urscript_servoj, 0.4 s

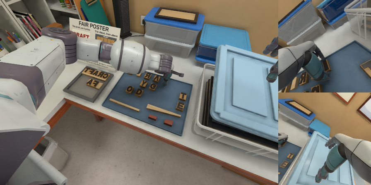R joints 92 49 -53 124 58 -100 60, 651 -168 1199, 0 0 -100, 100 0 0, 119, tips 21 -14 152, 30 130 154, 6 130 155. L joints 89 44 -95 99 32 -63 82, 768 173 826, 2 0 -100, -99 -15 -2, 37, tips 21 -18 153, 22 -97 155, 9 -55 92. Torso joints 504. Camera 164 37 1465, 52 30 -80, 50 -87 0
servoj([1.6018, 0.8604, -0.9305, 2.1587, 1.0063, -1.7378, 1.0525]) # right
rq_move(0) # right
set_thumb([0.021, -0.014, 0.152]) # right
set_index([0.030, 0.130, 0.154]) # right
set_middle([0.006, 0.130, 0.155]) # right
servoj([1.5580, 0.7633, -1.6579, 1.7241, 0.5623, -1.0997, 1.4339]) # left
rq_move(176) # left
set_thumb([0.021, -0.018, 0.153]) # left
set_index([0.022, -0.097, 0.155]) # left
set_middle([0.009, -0.055, 0.092]) # left
set_torso([0.504])

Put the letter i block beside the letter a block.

servoj([1.5410, 0.7620, -1.6581, 1.7199, 0.5425, -1.0915, 1.4442]) # left
rq_move(175) # left
